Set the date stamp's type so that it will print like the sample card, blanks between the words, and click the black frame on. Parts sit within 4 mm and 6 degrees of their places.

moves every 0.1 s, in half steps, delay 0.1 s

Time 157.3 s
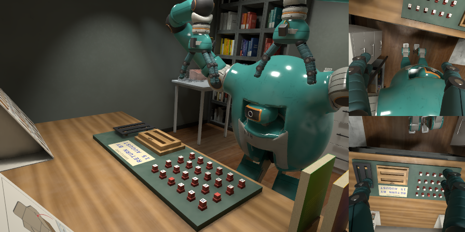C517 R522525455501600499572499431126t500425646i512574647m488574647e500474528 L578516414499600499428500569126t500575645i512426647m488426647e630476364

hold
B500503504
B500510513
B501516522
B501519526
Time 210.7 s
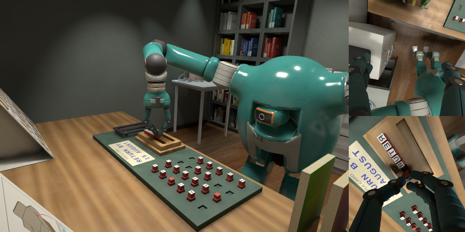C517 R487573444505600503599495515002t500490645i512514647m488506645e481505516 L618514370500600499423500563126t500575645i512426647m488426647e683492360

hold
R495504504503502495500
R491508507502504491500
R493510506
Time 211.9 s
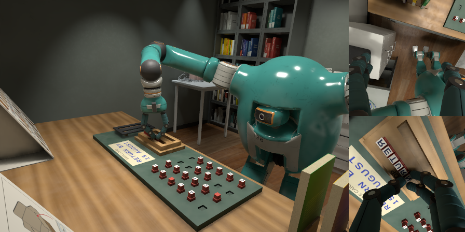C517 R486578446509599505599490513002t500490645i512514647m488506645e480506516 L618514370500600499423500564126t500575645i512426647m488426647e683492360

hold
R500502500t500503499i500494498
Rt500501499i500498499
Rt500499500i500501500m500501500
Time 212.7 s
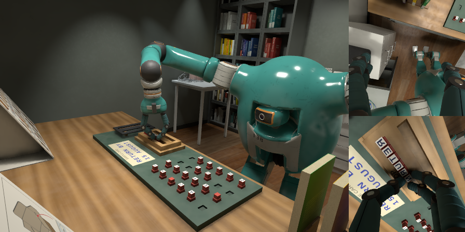C517 R486579446509599505599490513008t500488644i512517647m488509645e480506516 L618514370500600499423500564126t500575645i512426647m488426647e683492360

Rt500487501i500504500m500510501
Rt500487501i500501499m500508501
Rt500490501i500499500
R498500501t500492502m500502501
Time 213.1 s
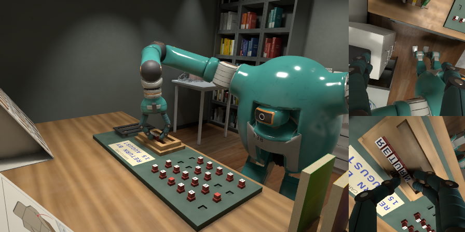C517 R486578446509599505599490513024t500478644i512521646m488519646e480506516 L618514370500600499423500564126t500575645i512426647m488426647e683492360

R498484501
R499470498
R505466482t500503500
R512472461t500506500e496486464
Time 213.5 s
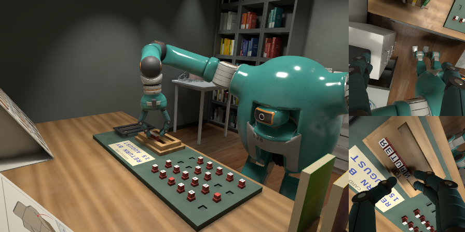C517 R486573444509599504599490513030t500473646i512520647m488520647e480505516 L618514370500600499423500564126t500575645i512426647m488426647e683492360

R517482437e494484435
R521490419501500502500
R524496410499500502500
R527498405
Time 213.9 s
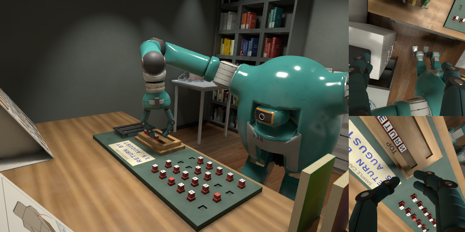C517 R490571428508600505599491513024t500478646i512520647m488520647e479503499 L618514370500600499423500564126t500575645i512426647m488426647e683491360

R527500405499500502500
R527500405
R527500405499498502500
R527500407499498502500
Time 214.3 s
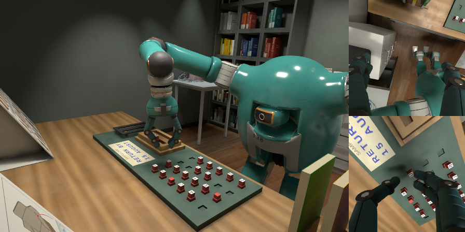C517 R496571406507600504599492513024t500479646i512520647m488520647e481504477 L618514370500600499423500564126t500575645i512426647m488426647e683491360

R526506409e532502414
R523512414499500502500
R518524430
R513534452499500502500
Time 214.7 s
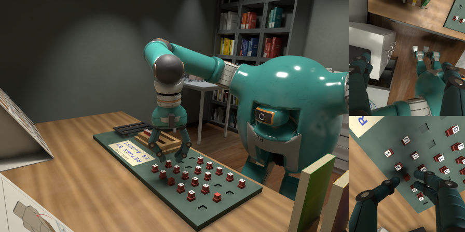C517 R501574388506600505599494514024t500479646i512520647m488520647e488506459 L618514370500600499423500564126t500575645i512426647m488426647e683491360

R506534476
R502526491
R500516500
hold
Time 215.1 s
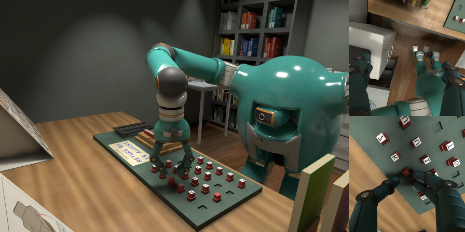C517 R502579385505600504599494514024t500479646i512520647m488520647e489509456 L618514370500600499423500564126t500575645i512426647m488426647e683491360

R500500500
hold
R500502500t500506500i500495500m500495500
R499516498
R498532499t500506500i500494500m500495500
R498530501t500506500i500494500m500494500
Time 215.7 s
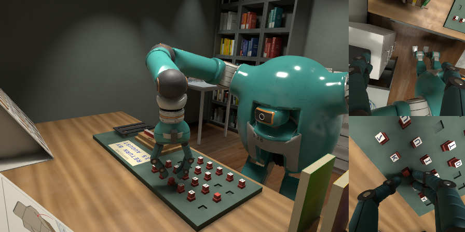C517 R502582385505600504599495514016t500483646i512517647m488516647e489511455 L618514370500600499423500564126t500575645i512426647m488426647e683491360

R500516500t500505500i500494500m500495500
Rt500503499i500498499m500498499
R500502500t500505497i500496498m500497498
Rt500507497i500495498m500496498
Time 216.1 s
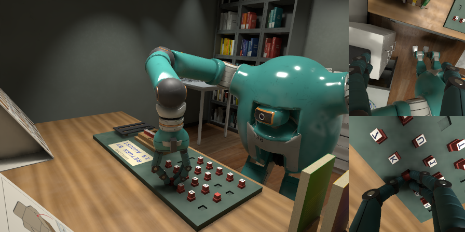C517 R501585385505600504599495514007t500488646i512513647m488511646e489512455 L618514370500600499423500564126t500575645i512426647m488426647e683491360

R500498500
R500490500t500505498i500494498
R500482500
R499468504i500493497
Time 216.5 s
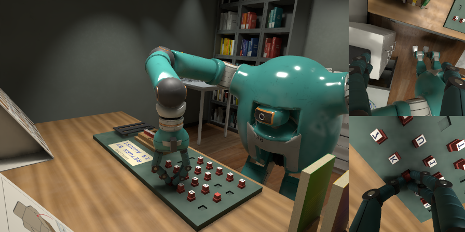C517 R501584385505600504599495514004t500490645i512513647m488508645e489511455 L618514370500600499423500564126t500575645i512426647m488426647e683491360

R498456513
R492452538
R487456562
R481470580500498500500
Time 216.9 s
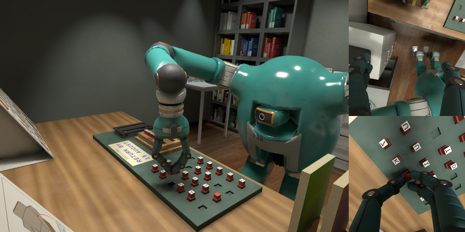C517 R500574390505600504599495514004t500490645i512513647m488508645e486506464 L618514370500600499423500564126t500575645i512426647m488426647e683491360

R480486589
R479496593
R479500593e480490589
R479500593e487488591
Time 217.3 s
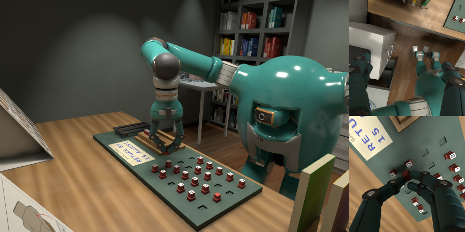C517 R496572410505600503599495515004t500490645i512513646m488508645e480503484 L618514370500600499423500564126t500575645i512426647m488426647e683492360

R479500593
R478502591
R480502585
R484504569
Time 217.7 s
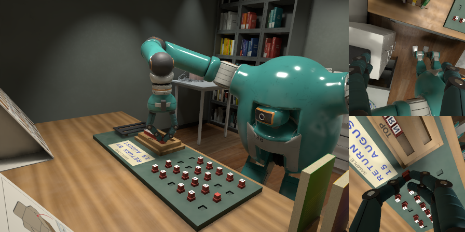C517 R492572431505600503599495515004t500490645i512513646m488508645e479503504 L618514370500600499423500564126t500575645i512426647m488426647e683492360

R488508553
R493510533
R495510518
R498508507
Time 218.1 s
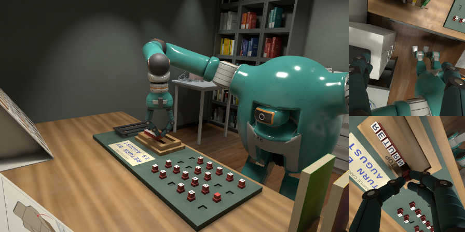C517 R490573441505600503599495515003t500490645i512513646m488508645e480504513 L618514370500600499423500563126t500575645i512426647m488426647e683492360

hold
hold
hold
R497504503503498497500
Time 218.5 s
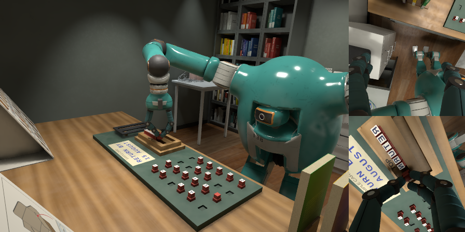C517 R490574441505600504599495515003t500490645i512513646m488508645e480504513 L618514370500600499423500564126t500575645i512426647m488426647e683492360

R493508506505498495500
R495510505
R497508503
R500508500
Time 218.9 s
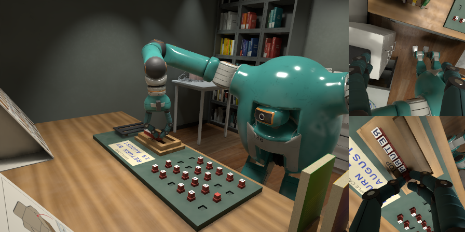C517 R489576442507600506598492516003t500490645i512513646m488508645e480505512 L618514370500600499423500564126t500575645i512426647m488426647e683492360

R500510500
R498510501
R499508502
R499508502
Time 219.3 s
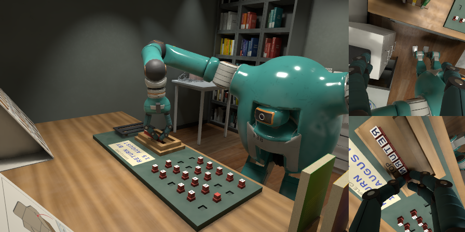C517 R489578443507600506598492516004t500490645i512513646m488508645e480505512 L618514370500600499423500564126t500575645i512426647m488426647e683492360

R500508500
R500504500
Rt500504499i500492497
hold
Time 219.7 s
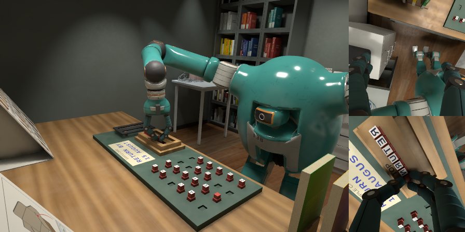C517 R489579443507600506598492515003t500490645i512513646m488508645e480506512 L618514370500600499423500564126t500575645i512426647m488426647e683492360

hold
Rt500502500i500496499
Rt500500499i500500501
Rt500498500i500502500m500502500
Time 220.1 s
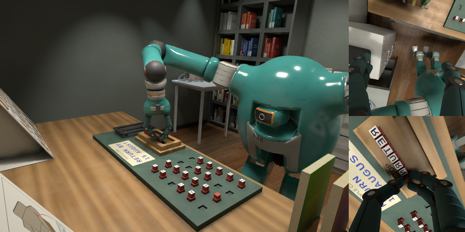C517 R489578443507600506598492516004t500490645i512514647m488508645e480506512 L618514370500600499423500564126t500575645i512426647m488426647e683492360

Rt500497500i500502499m500503500
Rt500496500i500503499m500505500
Rt500491501i500507500m500508501
Rt500489501i500505500m500508501
